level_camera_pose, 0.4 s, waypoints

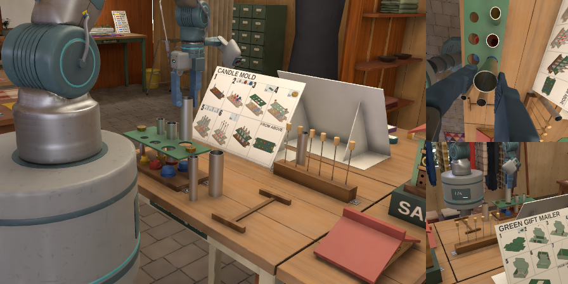R -55 294 1188, 0 100 0, 83 0 55, 39. Base. Camera 522, 1 33 94, 100 -3 0
R486574547500600500583500555039 B500500500

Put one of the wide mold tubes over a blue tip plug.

R486575547500600500583500555000
